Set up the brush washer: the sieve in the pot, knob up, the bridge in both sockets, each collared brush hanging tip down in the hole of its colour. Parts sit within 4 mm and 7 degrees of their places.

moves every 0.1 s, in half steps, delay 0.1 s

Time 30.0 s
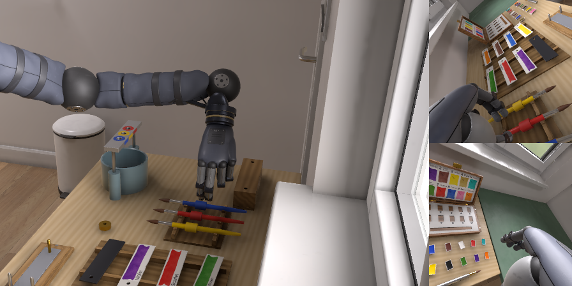C525 R399599368500600500558500419096t515488623i521606624m504606625r487607622l472604602e327542332 L503642490499600501511500599022t515472624i524435625m507435625r490460567l478461560e433598517

L503512497500510497500
L500506500
hold
hold
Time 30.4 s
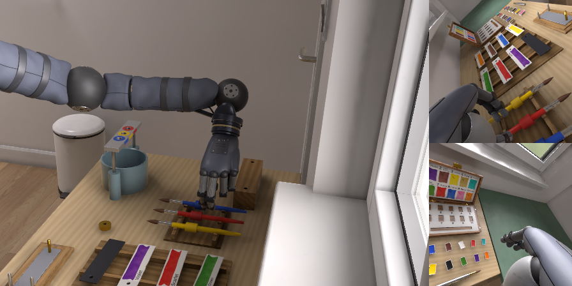C525 R399599368500600500558500419096t515488623i521606624m504606625r487607622l472604602e327542332 L505646489500600500519500598022t515472624i524435625m507435625r490460567l478461560e436597515

L499516499
L499530499499500501500
L500534500
L500530500t500497500i500503500m500504500
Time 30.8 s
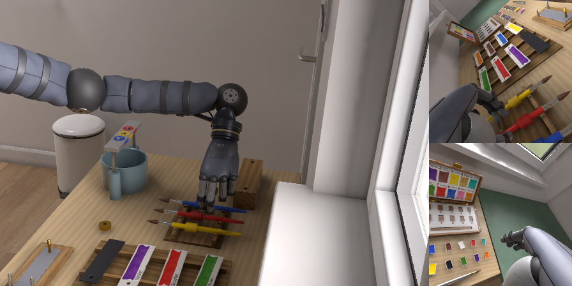C525 R399599368500600500558500419096t515488623i521606624m504606625r487607622l472604602e327542332 L505649489500600500519500598022t515472624i524435625m507435625r490460567l478461560e436598514

L500528500t500496500i500504500m500505500
L500522500i500504500m500505500
L500512500t500497500i500504500m500505500
Lt500497500i500504500m500505500
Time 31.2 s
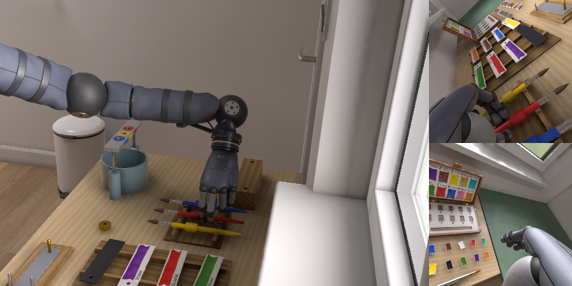C525 R399599368500600500558500419096t515488623i521606624m504606625r487607622l472604602e327542332 L505655489500600500519500598015t515468624i524438625m507439625r490460567l478461560e436600512

Lt500497500i500505500m500505500
Lt500497500i500505500m499500500
Lt500501500i500505500
Lt500498499i499501499m500503498r500500499
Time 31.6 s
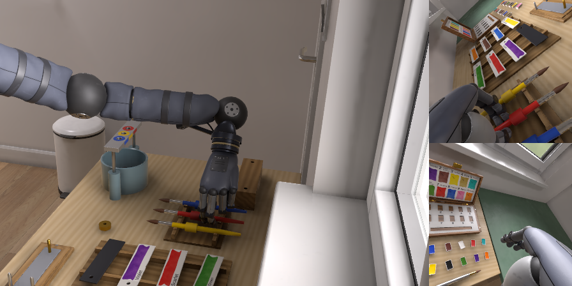C525 R399599368500600500558500419096t515488623i521606624m504606625r487607622l472604602e327542332 L505656489500600500519500598008t515466624i524443626m506443626r490460567l478461560e436600512

Lt500492498i499503498m500506498r500500498l501499498
Lt501487496i499505497m500507497r500500497
L500496500r500500497l501499497
L499482499r500500497
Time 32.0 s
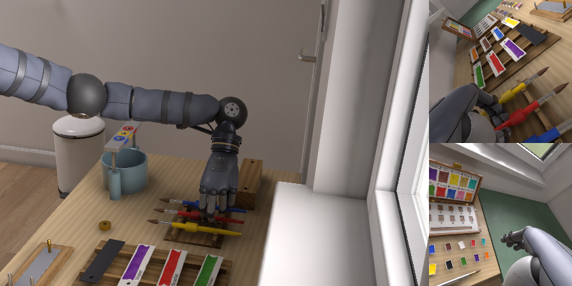C525 R399599368500600500558500419096t515488623i521606624m504606625r487607622l472604602e327542332 L505656489500600500519500598006t515465624i524444625m506444625r490460565l479461558e436600512

L497464500501498499500r500500497l500500498
L490450507503496492500r500500497l500500498
L480440514503494480500r500500497l500500498
L472434520504490473500
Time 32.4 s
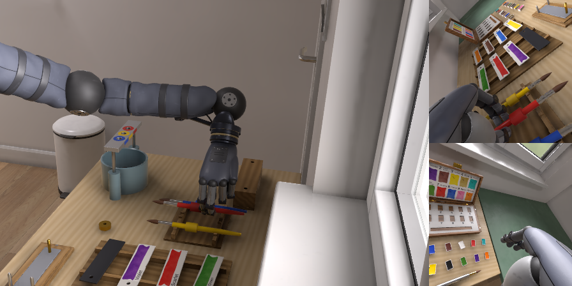C525 R399599368500600500558500419096t515488623i521606624m504606625r487607622l472604602e327542332 L504649490503600501518499598006t515465624i524444625m506444625r490460561l479460555e434599515

L469430525504488467500m499507498r500499497l500499498
L466432528504488465500
L463436528507488465500
L463438528507488465500m500506497r499499499l500499498
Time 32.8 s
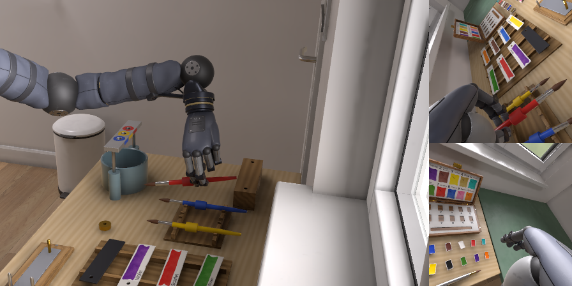C525 R399599368500600500558500419096t515488623i521606624m504606625r487607622l472604602e327542332 L499634495526596505509493599006t515465624i524444625m506445626r490459558l479459553e417605525

L462440529507488465500
L460442534504488465500
L459444535504488465500r500499499
L457446534507488465500
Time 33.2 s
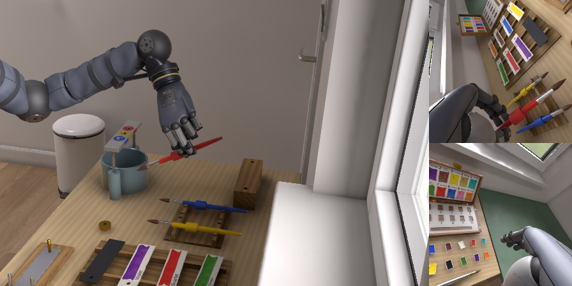C525 R399599368500600500558500419096t515488623i521606624m504606625r487607622l472604602e327542332 L491621503550586513496487599006t516465624i524444625m506445625r490458557l478458551e402611528

L457448534507488465500
L457450537506488466500
L456454538506486466500
L455456539506486463500
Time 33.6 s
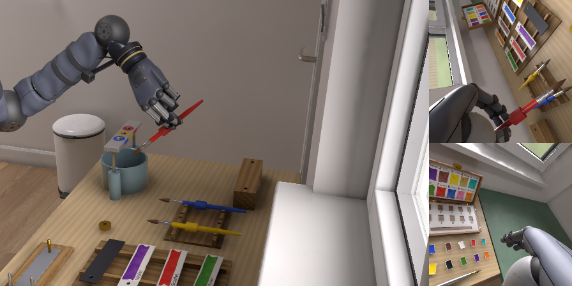C525 R399599368500600500558500419096t515488623i521606624m504606625r487607622l472604602e327542332 L483609511569569522483485598006t516465624i524444625m506445625r490458556l478458551e387617527

L453458541506488463500
L453460541507488465500
L452464542507488465500
L450470546507488465500
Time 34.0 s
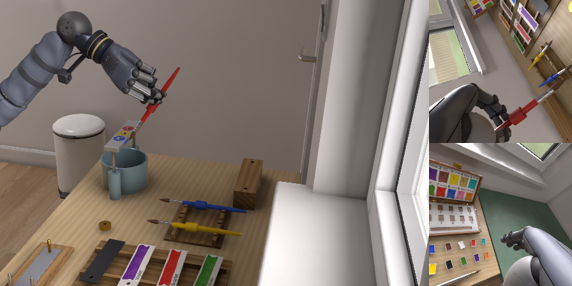C525 R399599368500600500558500419096t515488623i521606624m504606625r487607622l472604602e327542332 L473598520582547532470487595006t516465624i524444625m506445625r490458556l478458551e373624520

L449476548504488465500
L447482549504488465500
L447490549507488465500e468534425
L454504545507488468500e493540417
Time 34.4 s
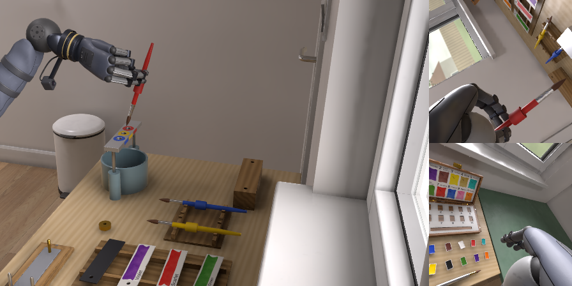C525 R399599368500600500558500419096t515488623i521606624m504606625r487607622l472604602e327542332 L462592531588523541459493591006t516465624i524444625m506445625r490458556l478458551e362631507

L463518537504490473500e516540417
L477522522503492480500e524530431
L490522510503494489500i499504499m499507496r500499500e523520449
L497514503
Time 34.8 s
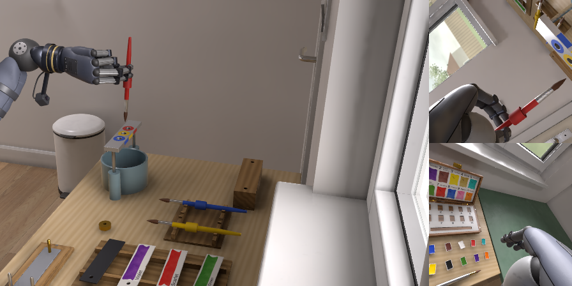C525 R399599368500600500558500419096t515488623i521606624m504606625r487607622l472604602e327542332 L454594539587503548452499588006t516465624i524444625m506445625r490458556l478458551e363638491

hold
L500498500500500500500
L500498500
L500500500
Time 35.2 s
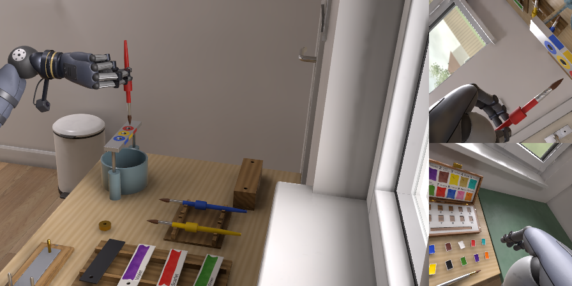C525 R399599368500600500558500419096t515488623i521606624m504606625r487607622l472604602e327542332 L454595539587501549451499587006t516465624i524443625m506445625r490457556l478458551e365640487

L500504500504500501500e507502499
L499506501508502503500e511502497
L499504501510502504500e514502497
L499506501508500506500e514502497
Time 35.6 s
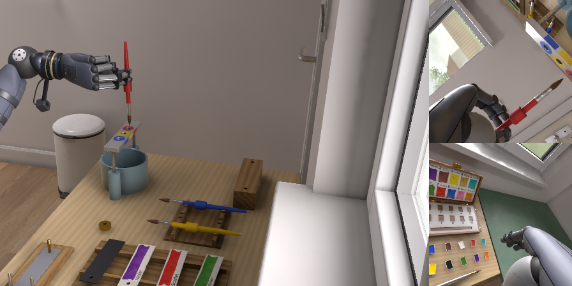C525 R399599368500600500558500419096t515488623i521606624m504606625r487607622l472604602e327542332 L453596539587500549451495587006t516465624i524443625m506445625r490457556l478458551e366640487

hold
hold
hold
L499500499501500501500
L499502499
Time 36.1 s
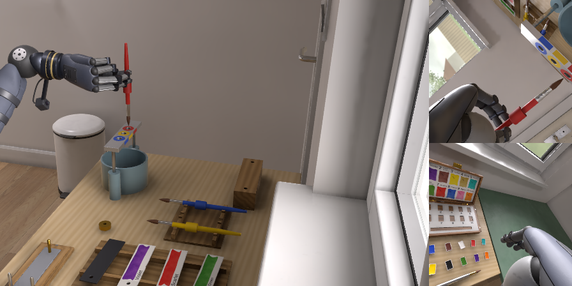C525 R399599368500600500558500419096t515488623i521606624m504606625r487607622l472604602e327542332 L453597539587500549451492587006t516465624i524443625m506445625r490457556l478458551e368640487

L499508499e509504492
L500512500e518506485
L500512500e521506485
L500510500e518504487
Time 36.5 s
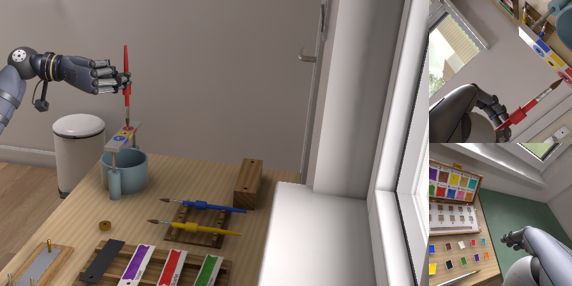C525 R399599368500600500558500419096t515488623i521606624m504606625r487607622l472604602e327542332 L453598539587500549451491587006t516465624i524443625m506445625r490457556l478458551e369641485

Le511502492
hold
hold
hold
